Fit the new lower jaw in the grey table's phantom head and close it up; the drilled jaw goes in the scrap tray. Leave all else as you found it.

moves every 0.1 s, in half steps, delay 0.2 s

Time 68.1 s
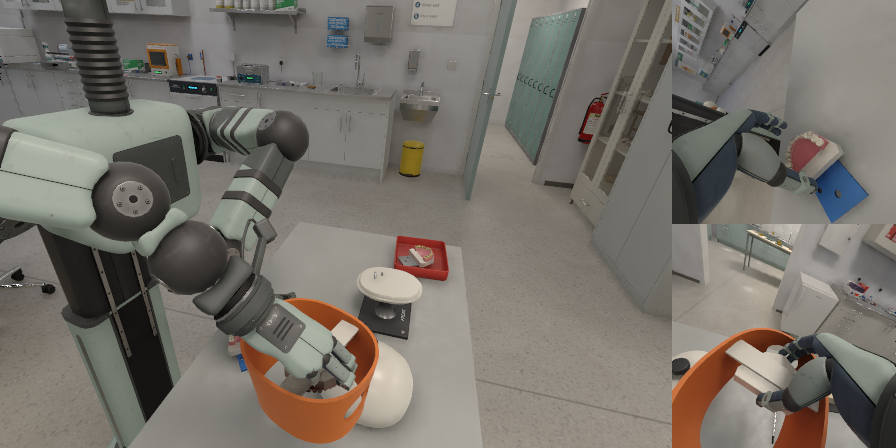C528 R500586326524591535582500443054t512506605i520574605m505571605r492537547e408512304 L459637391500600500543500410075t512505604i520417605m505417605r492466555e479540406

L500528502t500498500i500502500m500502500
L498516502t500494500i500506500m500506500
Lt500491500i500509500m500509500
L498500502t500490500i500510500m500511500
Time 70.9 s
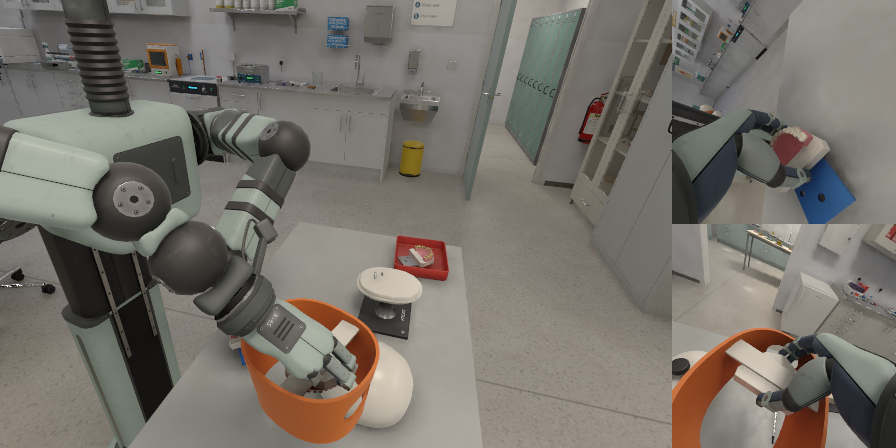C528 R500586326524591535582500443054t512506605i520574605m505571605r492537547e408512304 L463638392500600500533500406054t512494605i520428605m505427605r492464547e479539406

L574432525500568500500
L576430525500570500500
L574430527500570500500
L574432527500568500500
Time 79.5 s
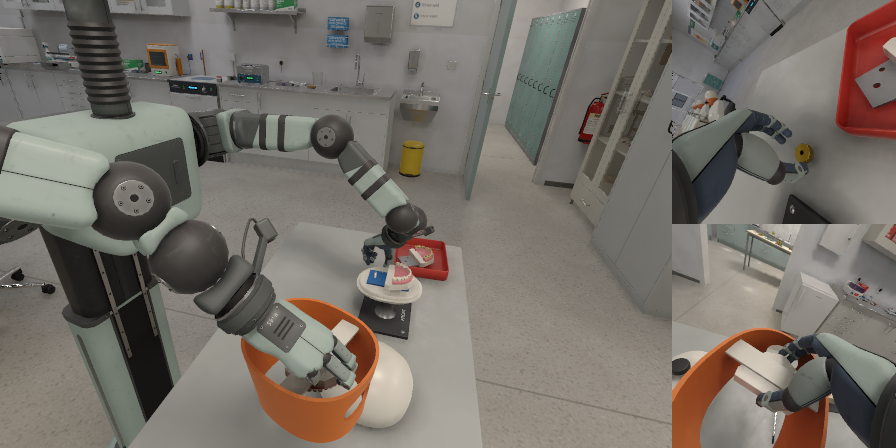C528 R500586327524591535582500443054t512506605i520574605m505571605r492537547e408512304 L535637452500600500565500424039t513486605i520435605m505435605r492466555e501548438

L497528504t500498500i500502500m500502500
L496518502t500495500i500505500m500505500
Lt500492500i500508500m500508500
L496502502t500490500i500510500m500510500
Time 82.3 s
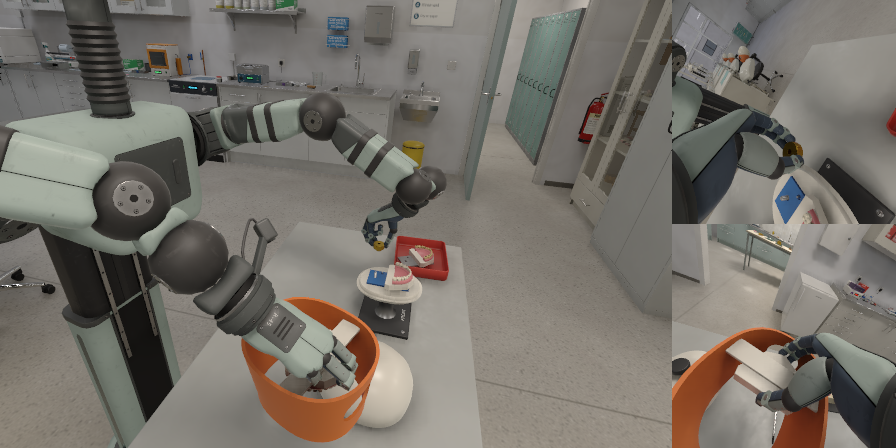C528 R500586327524591535582500443054t513506605i520574605m504571605r492537547e408512304 L532609434500600500592500461017t513476605i520448605m506445605r492464547e494536427

Rt501527495 L488522449498480500500e501528490
L493522477498490500500
L495514495498496500500
hold
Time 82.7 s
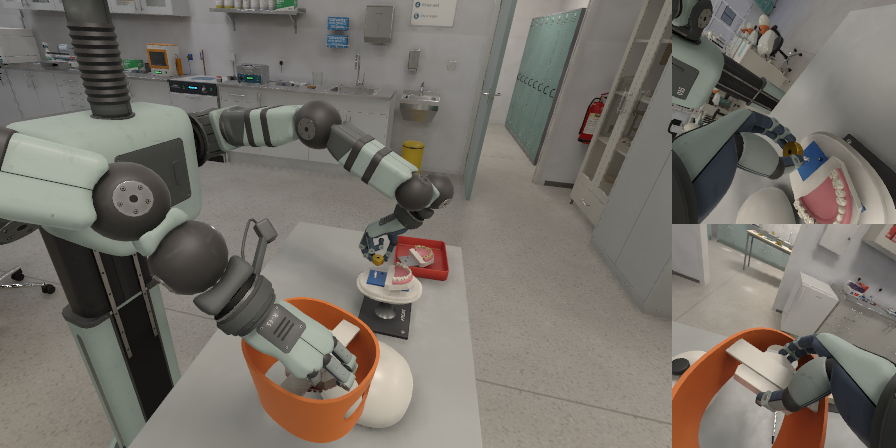C528 R500586326524591535582500443054t513506605i520574605m504571605r492537547e408512304 L530611421500600500598500478017t513476605i520448605m505445605r492464547e494539425

hold
hold
L497504504
L495510507
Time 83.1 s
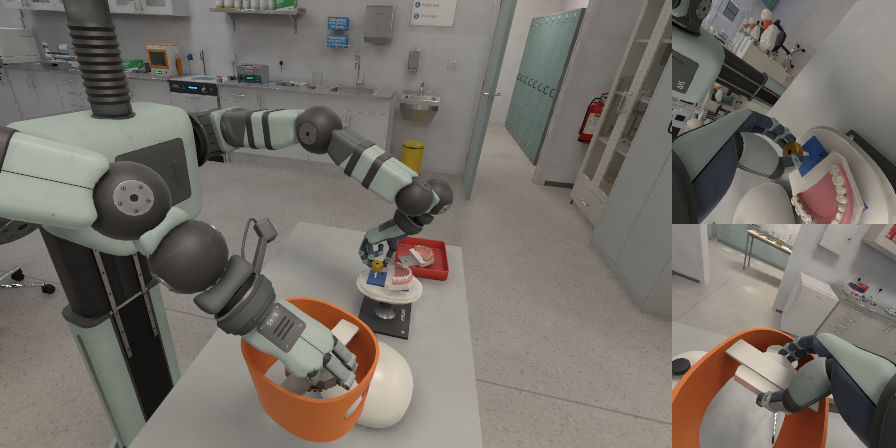C528 R500586327524591535582500443054t512506604i520574605m504571605r492537547e407512304 L530613419500600500598500480017t514476605i520448605m505445605r492464547e494541425

L495512507
L497510504
L496506502
hold
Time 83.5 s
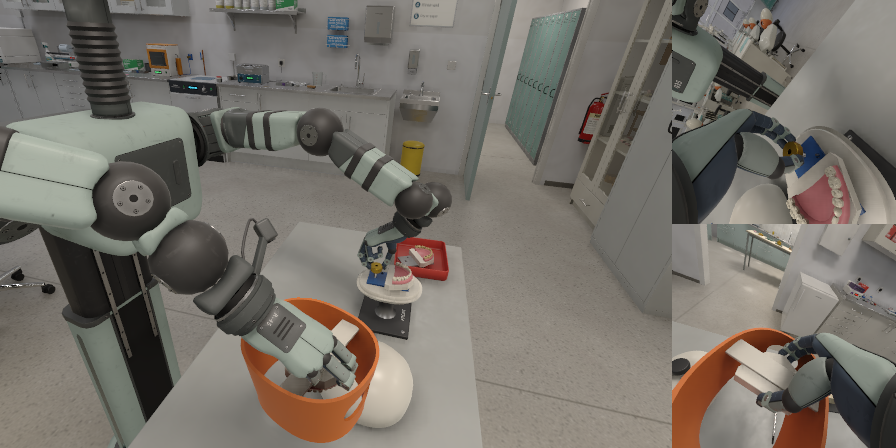C528 R500586327524591535582500443054t512506604i520574605m504571605r492537547e407512304 L529616420500600500598500480017t514476604i520448605m505445605r492464547e495542425

hold
hold
L497504504
L497510504502504500500
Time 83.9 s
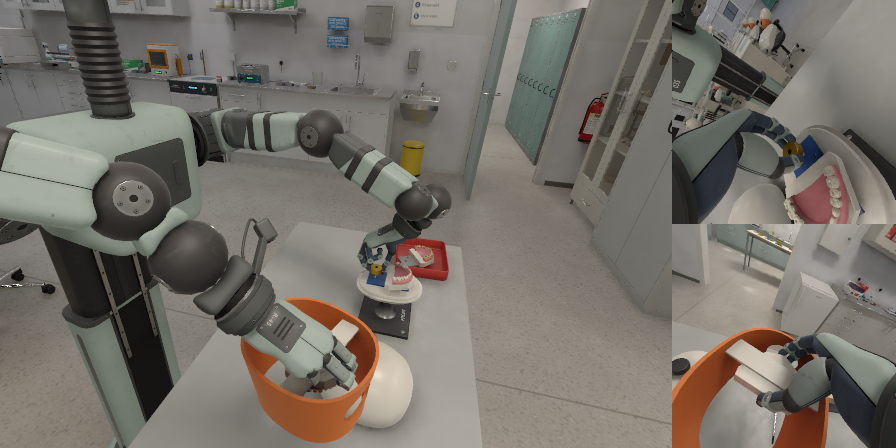C528 R500586327524591535582500443054t512506604i520574605m504571605r492537547e407512304 L529616420500600500598500479017t514476605i520448605m505445605r492464547e495543425

L496510502502522500500t500479493m499513495
L498506502500548498500
L498502502500580498500
L498500502500604498500
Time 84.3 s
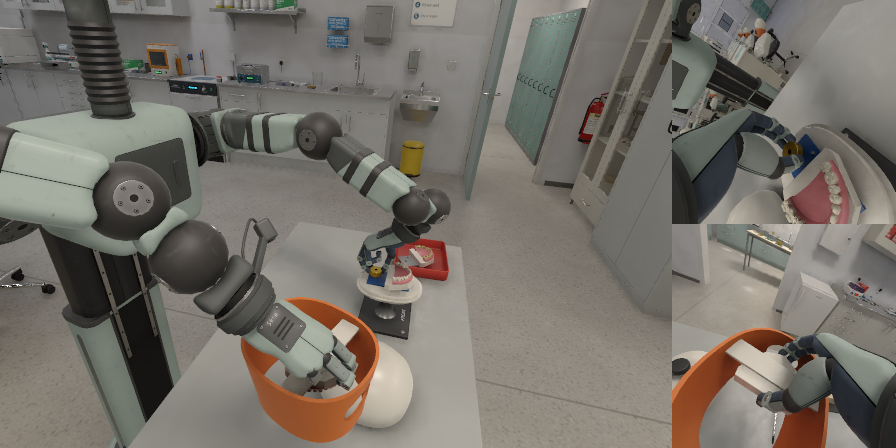C528 R500586327524591535582500443054t512506604i520574605m504571605r492537547e407512304 L529618420500600500595500468017t513476605i520448605m505445605r492464547e494544424

L498502502500612498500
L498502502502614500500
L498500502502614500500
L498502502500614498500
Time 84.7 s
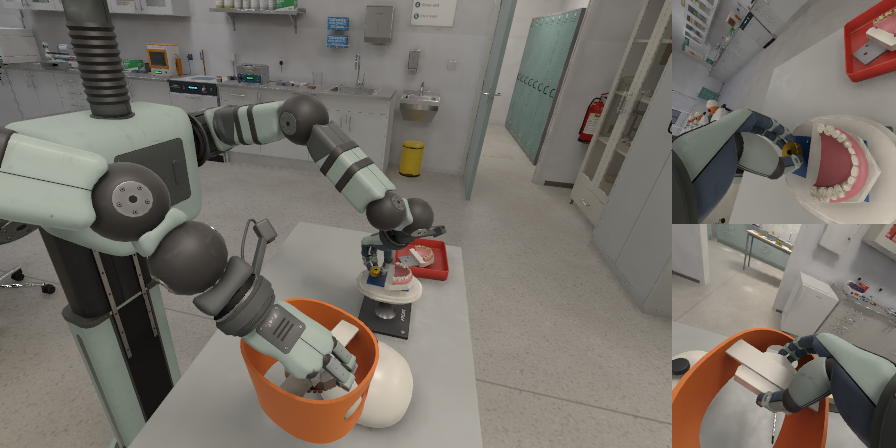C528 R500586326524591535582500443054t512506604i520574605m504571605r492537547e408512304 L530618419500600500536500407017t514476605i520448605m504446605r492464547e485531416

L498502502500614498500
L496502502500616500500e483444524
L496502502500614500500
L498500502500616500500e493454537
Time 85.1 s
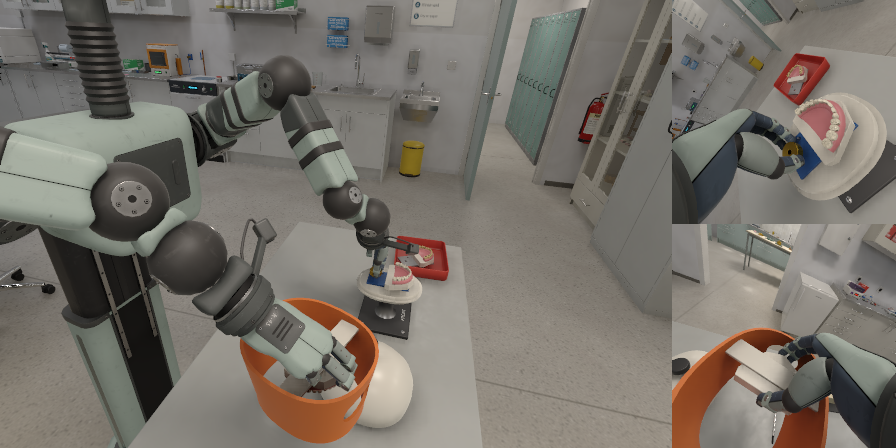C528 R500586326524590535582500443054t512506604i520574605m504571605r492537547e408512304 L530618419500600500463500407017t514477605i520448605m504446605r492464547e479520416

L497500504500614500500
L497498504500612500500
L497498504500604498500t498478492i499508498
L497498506500598498500
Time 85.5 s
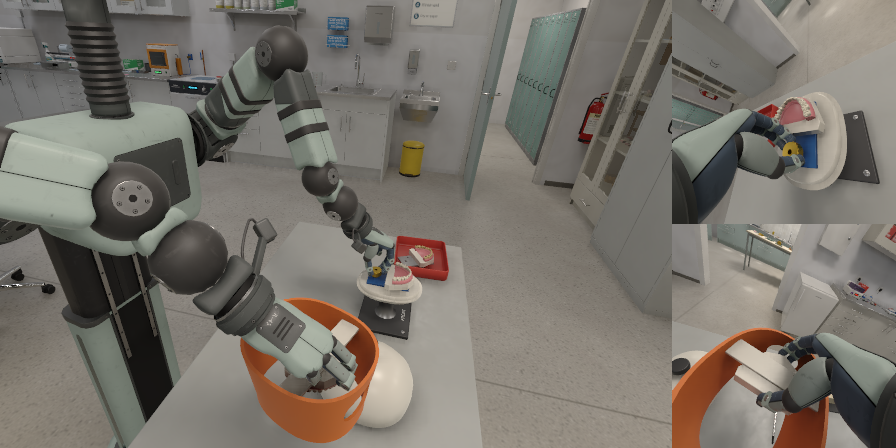C528 R500586326524590535582500443054t512506604i520574605m504571605r492537547e408512304 L529618418499600500403499477017t514476605i520448605m504446605r492464547e478507428

L497498506500594500500
L497498506500592500500
L499498506500594500500
L499498508500604500500
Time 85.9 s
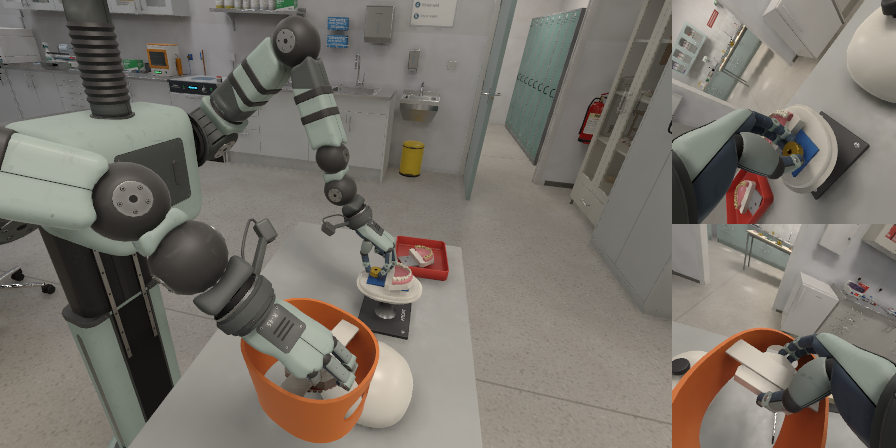C528 R500586327524591535582500443054t512506604i520574605m504571605r492537547e408512304 L528618418500600501411500546017t514476605i520448605m504446605r492464547e484504447

L499498508498612500500
L499498508498616500500
L499498508500618500500t497479493m501513494
L499498508502618500500
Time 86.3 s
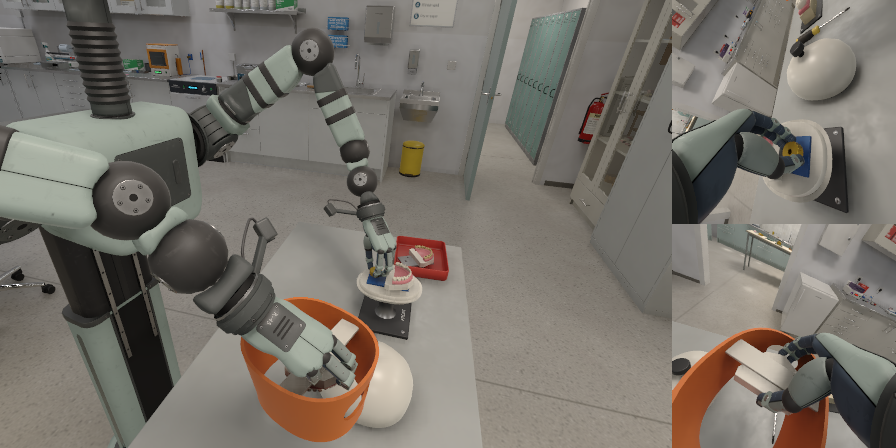C528 R500586327524591535582500443054t512506604i520574605m504571605r492537547e408512304 L528618418500600500470500595017t514476605i520448605m504446605r492464547e490511460

L499496508502618500500
L501496508502616500500
L501498510502618500500
L501498508502616500500
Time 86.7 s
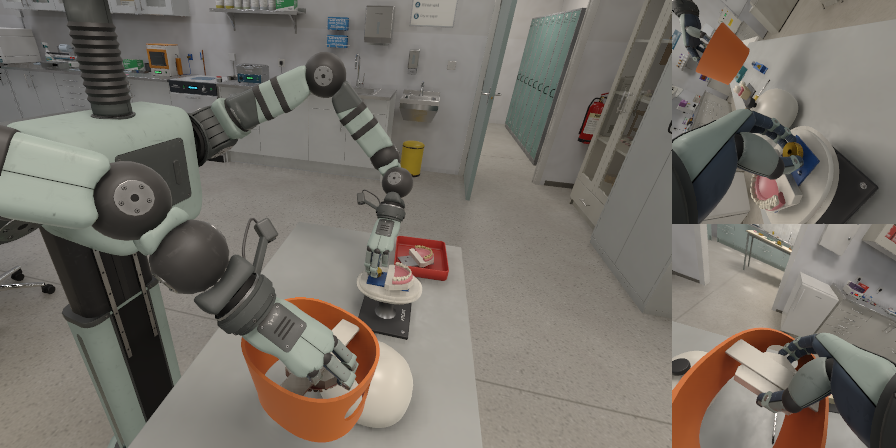C528 R500586327524591535582500443054t512506604i520574605m504571605r492537547e408512304 L528618419500600500544500590017t512476605i520448605m506445605r492464547e495519458

L503496508502616500500t501479492
L503496508502616500500
L503498506502610500500
L501496506502588500500
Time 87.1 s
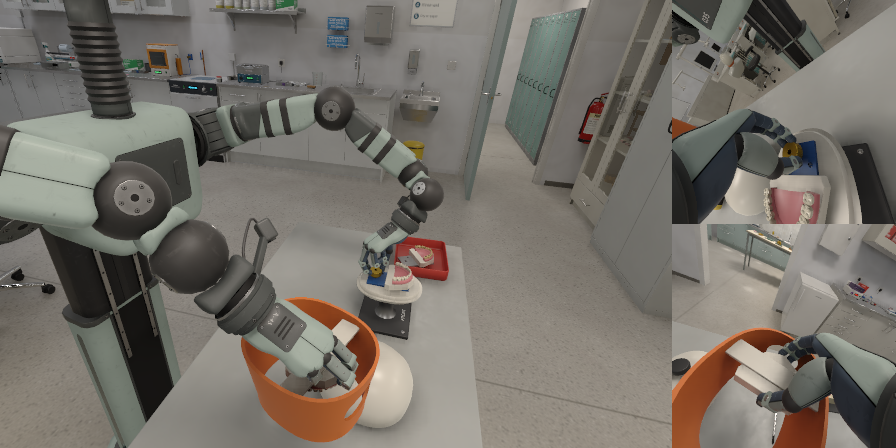C528 R500586327524591535582500443054t512506604i520574605m504571605r492537547e408512304 L529618419500600499597500524017t511476605i520449605m506444606r492464547e501535450

L501496506502564498500
L499496506502536498500t503479493m499515493
L499496506
hold
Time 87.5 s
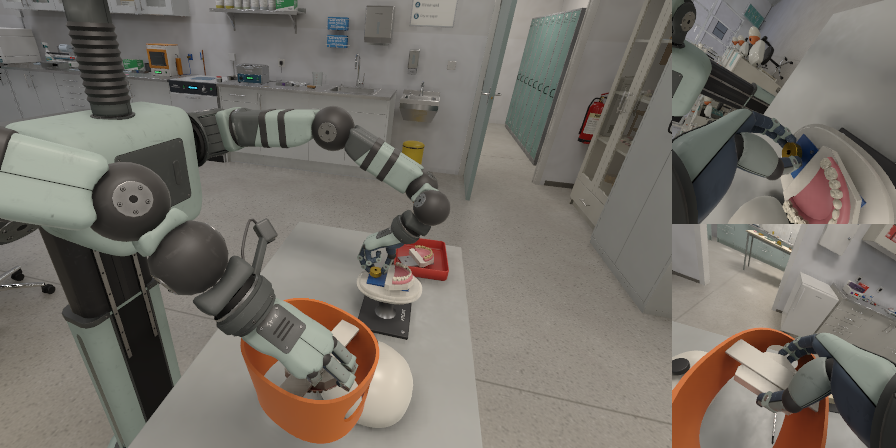C528 R500586326524591535582500443054t512506604i520574605m504571605r492537547e407512304 L529618419500600500593500465017t510476604i520449605m506444606r492464547e501544441

L499496506
Lt503484495i499505498m499511495
L497496506t501494499i500502500m500504499
Lt500501500i500499500m500499500
L495498507
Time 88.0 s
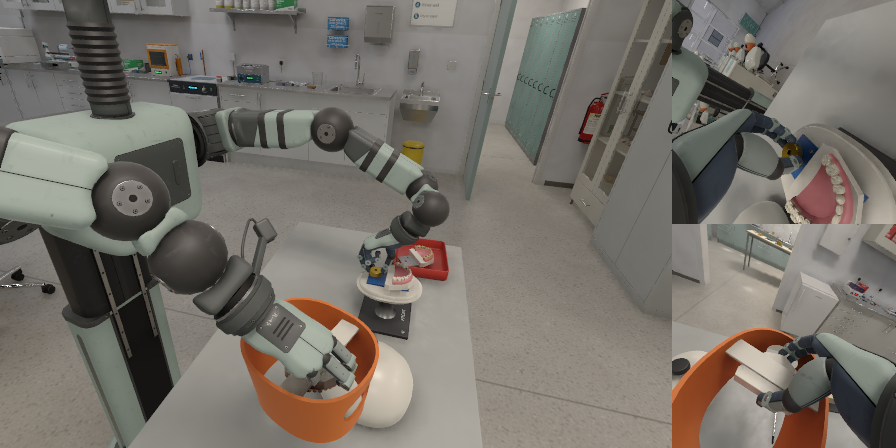C528 R500586326524591535582500443054t512506604i520574605m504571605r492537547e407512304 L529618419500600500593500462018t511477605i520449605m506444605r492464547e500544439

Li500499500m500499500
L493498505t500500499i500498500m500499500
hold
L494492503500500500500t501503500i500494500m500495500r500500501
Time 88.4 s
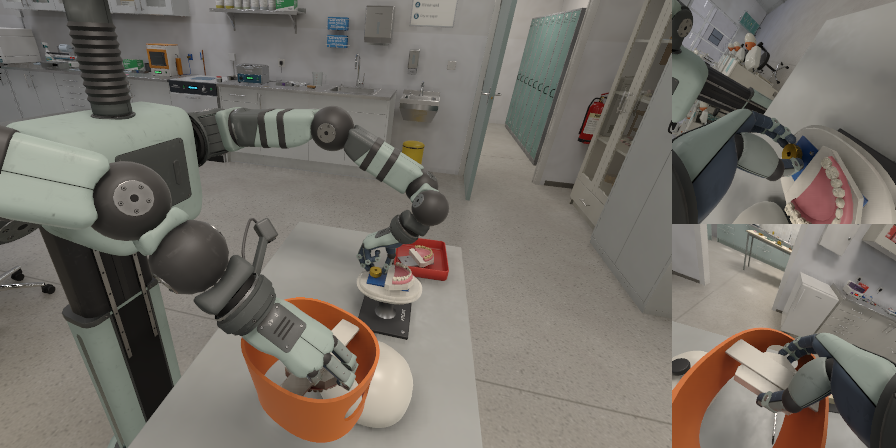C528 R500586327524591535582500443054t512506604i520574605m504571605r492537547e408512304 L529618420500600500593500463022t510480605i520447605m506443606r492464547e500543439

L494484503500496500500t501500500i500496500m500498500r500501503
L498480498500476500500t502503500i500494500m500496500r500501504
L501484494498450500500t501505500i500493500m500494500r500501504
L502490498498420500500m500495500r500501504
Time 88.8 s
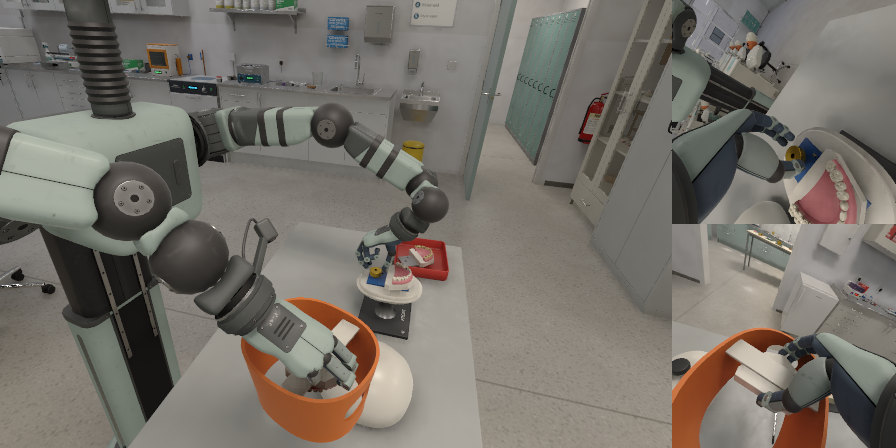C528 R500586327524591535582500443054t512506604i520574605m504571605r492537547e408512304 L529615419500600500595500470028t511481604i520442605m506440606r492465549e500541441

L499496504498398500500m499498500r500501504
L495498507500388500500
L495498505500386500500t501500500r500500502
L494498503498384498500e479428543
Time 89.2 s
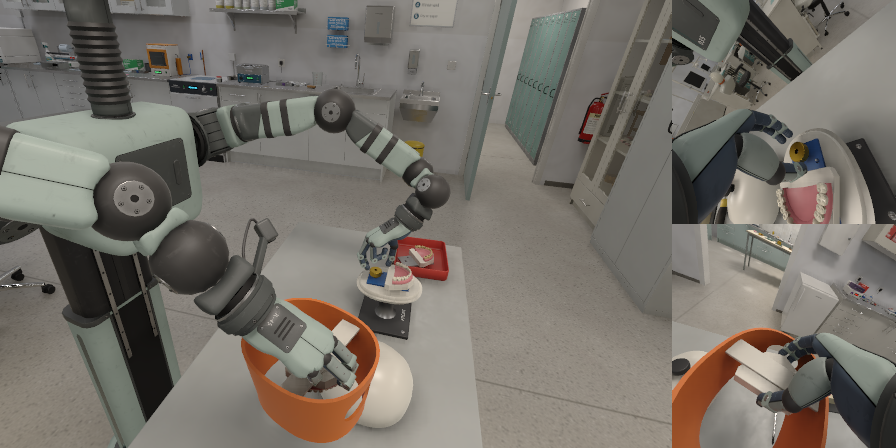C528 R501586327524591535582500443054t512506604i520574605m504571605r492537547e407512304 L529614419500600500592500539038t512486604i520436605m505435606r492466554e500533451

L494498501498384498500r500500501
L494498501498388498500
L496498499498386500500
L498498498498386500500
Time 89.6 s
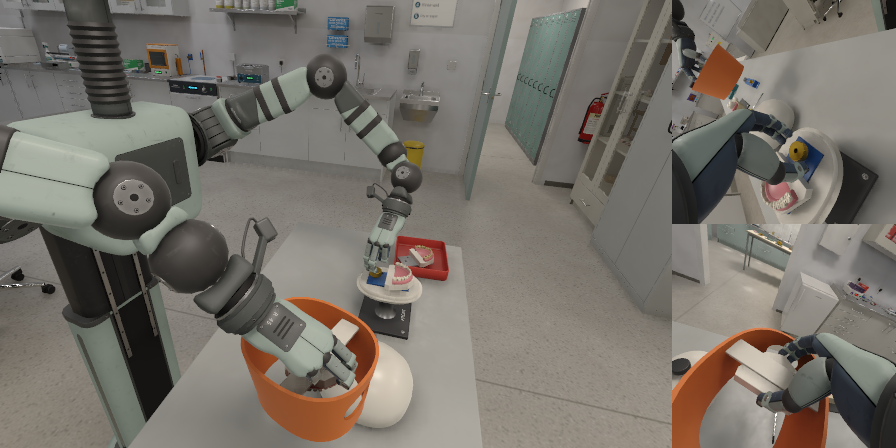C528 R500586327524591535582500443054t512506604i520574605m504571605r492537547e408512304 L529614419500600500530500595037t513486604i520436605m505436606r492466555e494517460

L498498498500386500500
L498498496500384500500
L498500496500386498500
L498500498500396498500
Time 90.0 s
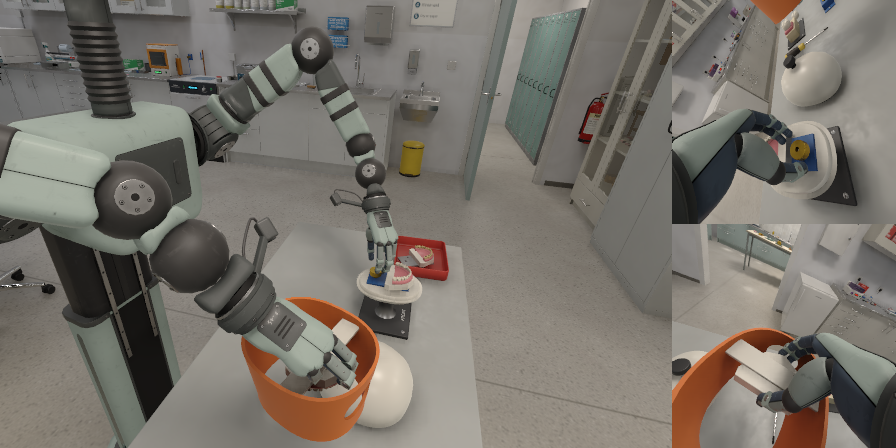C528 R500586327524591535582500443054t512506604i520574605m504571605r492537547e408512304 L528614419499600500446499584037t513486604i520436605m505436606r492466555e487506460

L500498498500404500500
L500498498500406500500
L500498498500406498500
L500500500500404500500
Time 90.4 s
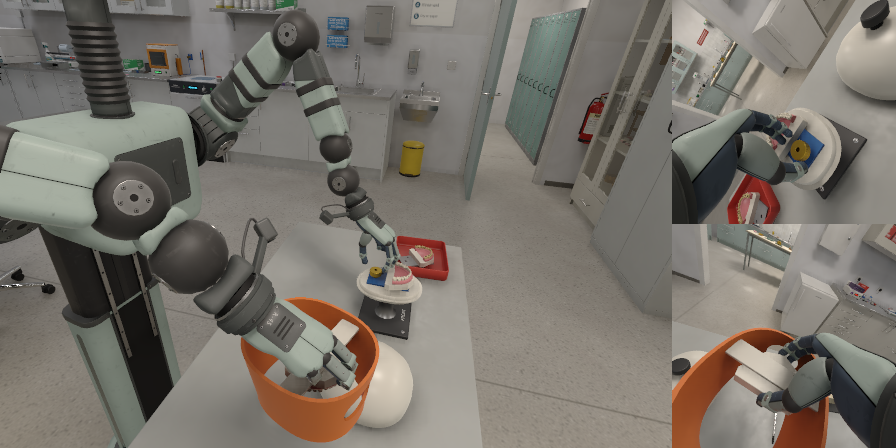C528 R500586327524591535582500443054t512506604i520574605m504571605r492537547e408512304 L528614419499600500404499526037t513486604i520436605m505436606r492466555e479501442

L500500502500396500500
L500500502500388500500
L500498502500382498500
L500498502500384498500
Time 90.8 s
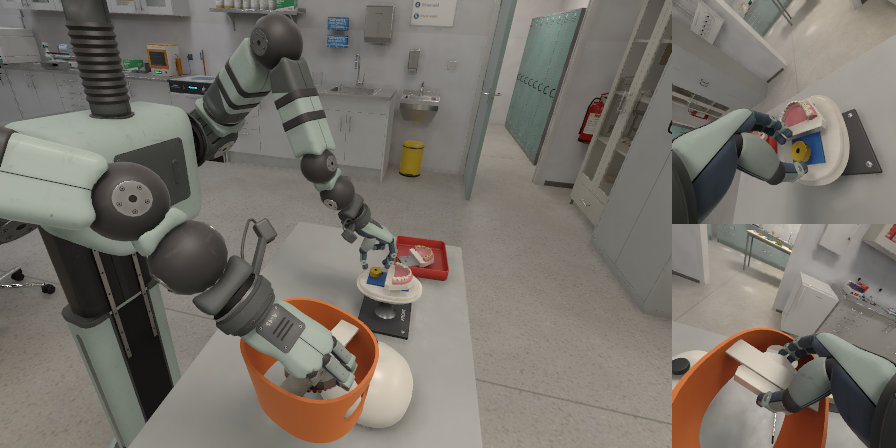C528 R500586326524591535582500443054t512506604i520574605m504571605r492537547e408512304 L529614419499600500407499463037t513486604i520436605m505436606r492466555e475504427

L500500502500384500500
L499502504498388502500
Rt503528496i497485499m502487497 L497506504498408502500
L497512504500434500500
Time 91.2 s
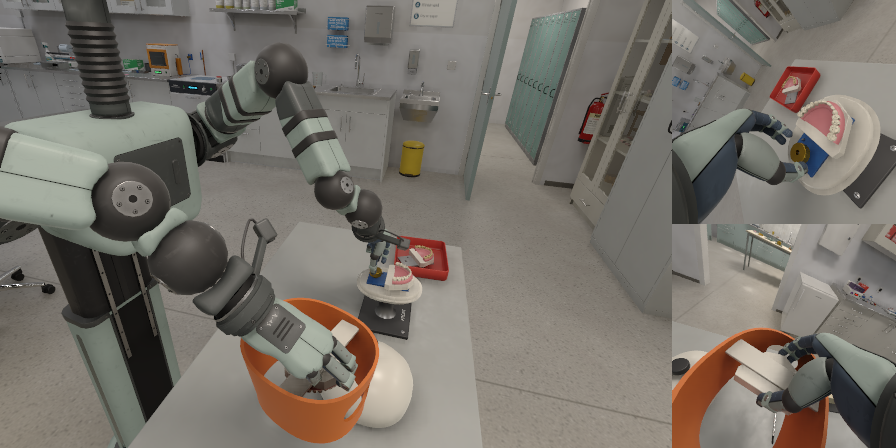C528 R500586326524591535582500443054t512506604i520574605m504571605r492537547e408512304 L530614418500600500478500402037t513486604i520436605m505436606r492466555e480518418

L497514504500466500500
L499512504t500498500i499502500m500502500
L499508504t500495500i499506500m500506500
L498504502
